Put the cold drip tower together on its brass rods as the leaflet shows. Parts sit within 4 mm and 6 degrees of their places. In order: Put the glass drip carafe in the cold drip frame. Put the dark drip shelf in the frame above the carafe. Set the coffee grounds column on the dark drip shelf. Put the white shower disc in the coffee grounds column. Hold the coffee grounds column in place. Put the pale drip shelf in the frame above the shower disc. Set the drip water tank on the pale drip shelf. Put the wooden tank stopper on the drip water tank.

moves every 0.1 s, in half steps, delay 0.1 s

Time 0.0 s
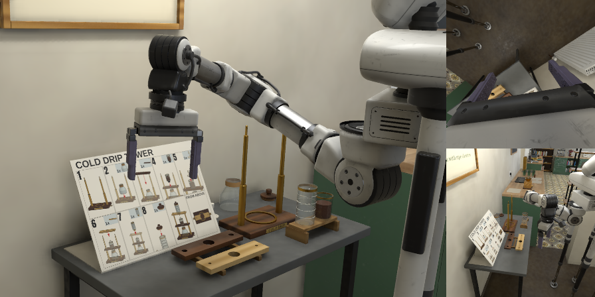C514 R475580507497600493407494464110e518551587

hold
B500499496
B502497486
B504495472
B505492459
B506490447
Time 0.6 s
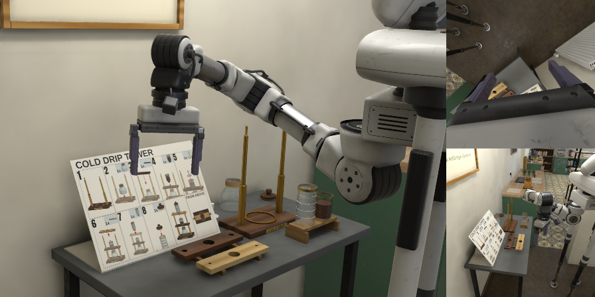C514 R475580517496600493405494469110e521551592

B507488438
B508487430
B509486426
B509486425
B508486428
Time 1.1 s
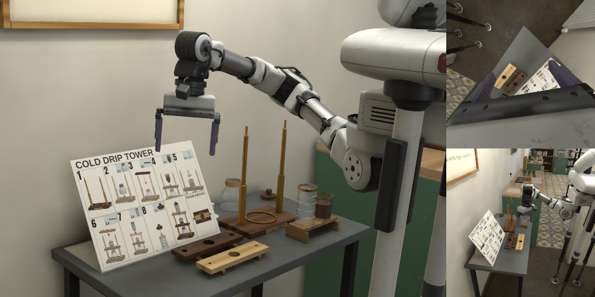C514 R484580562495600494400494493110e545551622

B507487433
B507488440
B506491449
B505493461
B503495474
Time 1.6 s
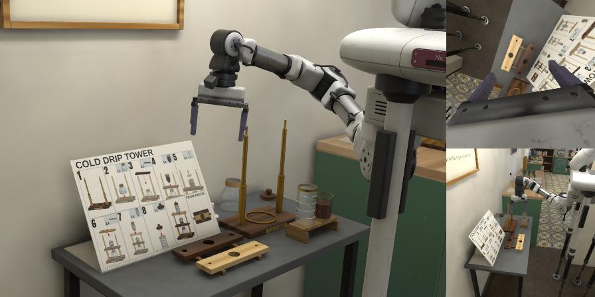C514 R501580600493600495401494515110e576551646

B501498488
hold
hold
hold
hold
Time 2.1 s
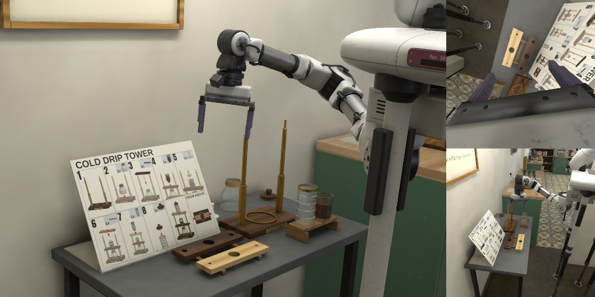C514 R504580604493600496402494518110e582551650

R500488506499504503500
R500474511500508504500
R502458527498516507500
R504448544497522510500
R504446561496528512500
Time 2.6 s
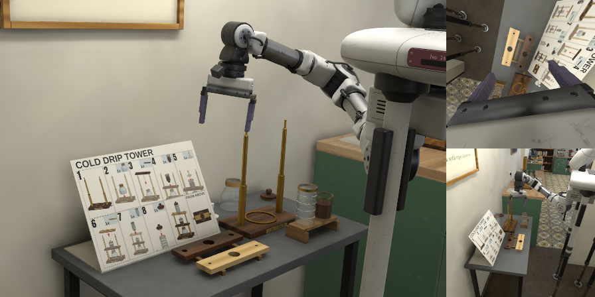C514 R505574609489599495404491526110e585549650

R504450571497532514500
R503460576498534516500
R504470578498534516500
R504480578498536516500
R503486576498536516500
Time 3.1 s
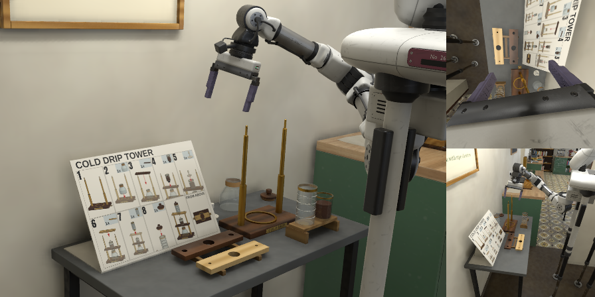C514 R506563628475597497418480553110e597547651

R503492574498534516500
R504498573498534516500
R504504571498534516500
R503508570498534516500
R505512569498534516500
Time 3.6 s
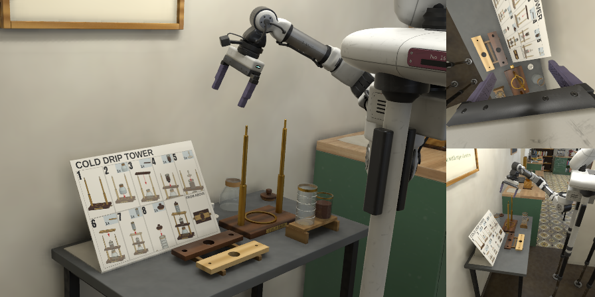C514 R506562647461592505442472576110e607550652

R506514566499534515470
R505518564498534516500
R505520562498534516500
R505524562498534518500
R506526560498536518500
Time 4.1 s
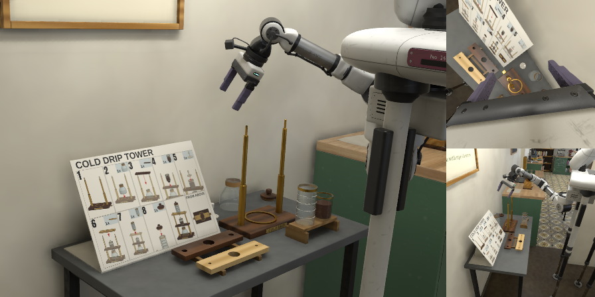C514 R508566664452586516473467591102e616555653

R508528559498536516500
R509530557498534516500
R509534557498534516500
R508536555496534519500e522536502
R509540552496534519500
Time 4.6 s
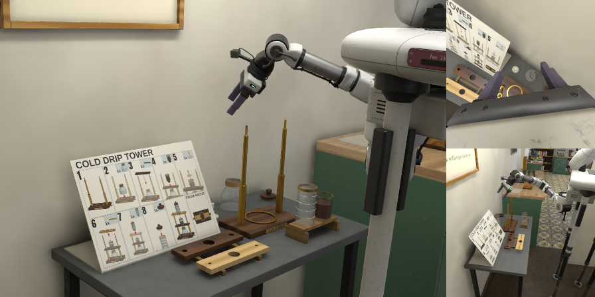C514 R510574680447579531508469595080e623561653

R510544550498532518500
R510546550498534516500
R512548547496534517500
R513552544496534517500
R514556542496534517500
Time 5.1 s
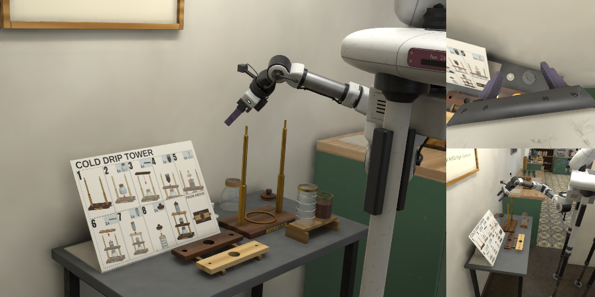C514 R512586693446572544540476588080e628571653

R515558539498534516500
R514564535498534518500
R515570533496534519500
R517574528496534517500
R519580523498534516500
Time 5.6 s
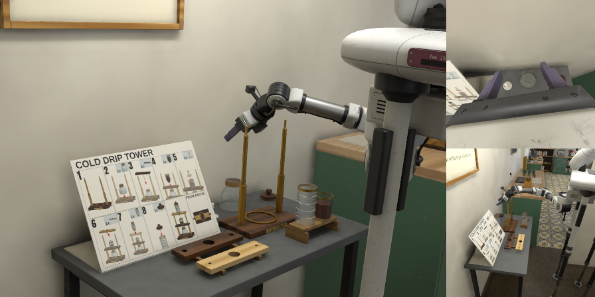C514 R516603703451565558569488572080e631583653

R518584519498532516500
R515584511497530514500
R511576506496526512500
R504558505498516507500
R499538509499508503500
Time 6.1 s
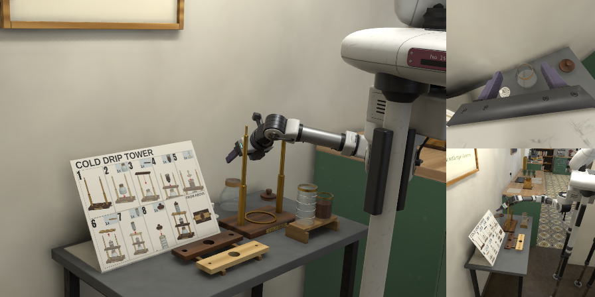C514 R520624706460562568586500551080e632600651

R498520505
R498506501500502500500
R500500500
hold
hold
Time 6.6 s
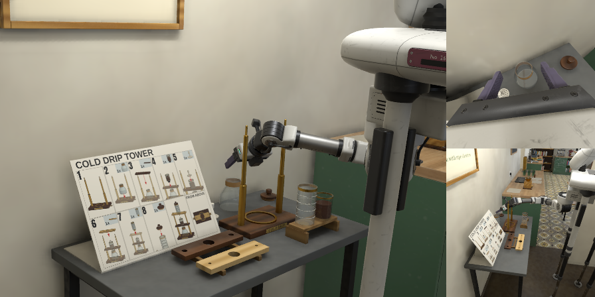C514 R520627707461562569587500549080e630603650

R498512505
R495526510
R490546519
R487560527
R485564529
R486558525
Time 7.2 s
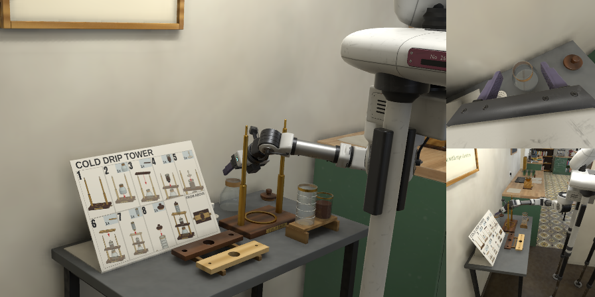C514 R518636711461562569587500549080e628608650

R490544519503500501500
R494532511
R496516506
hold
hold
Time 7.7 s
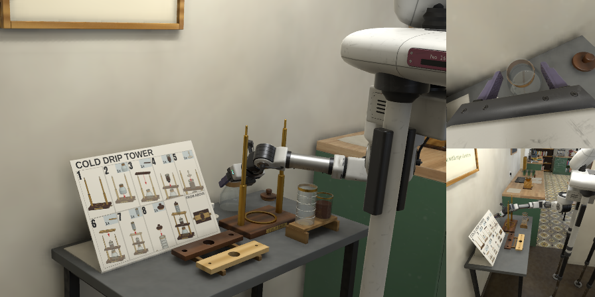C514 R515647715461561569587500549080e625613649

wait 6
R500500500500500500460
R500500500500500500460
R500500500500500500460
hold
hold
R500500500500500500460
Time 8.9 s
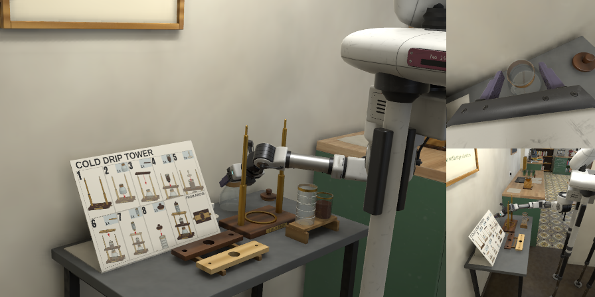C514 R515646716461561569587500549066e624613649

R500500500500500500460
R500500500500500500490
R500500500500500500490
R500500500500500500490
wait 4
R500486500e500484506
R499472498
R504448494
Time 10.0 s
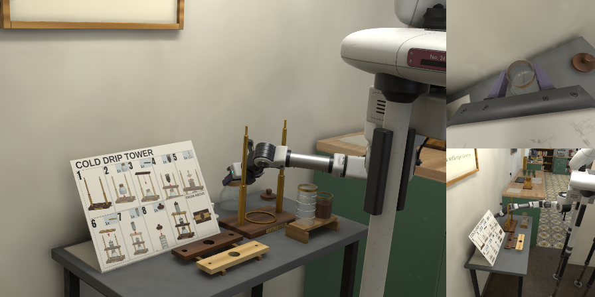C514 R515645716461561569587500549052e625612649

R510430488
R523416472
R532414456
R542420443
R550434434500502500500e549470488
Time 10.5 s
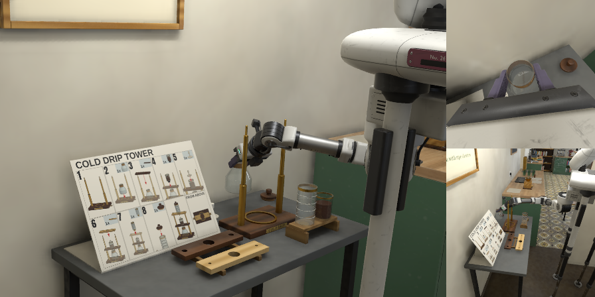C514 R521626708461561569587500549052e630604650

R557454425500508500500e547478484
R561474419500516500500e540494482
R556502423498526501500e521508488
R549528432497532499500
R535554446499528498500
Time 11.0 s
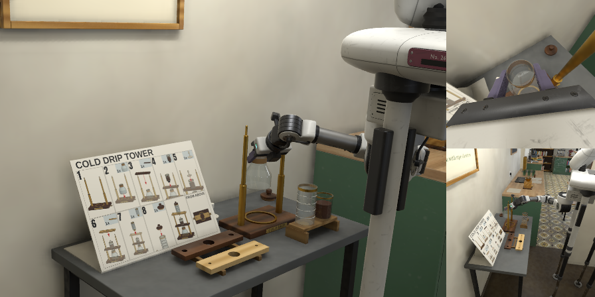C514 R535619689471561574593500537052e641601646

R518566459500522500500
R503562475e487516501
R493550488e490484508
R494538496e494482507
R497528497
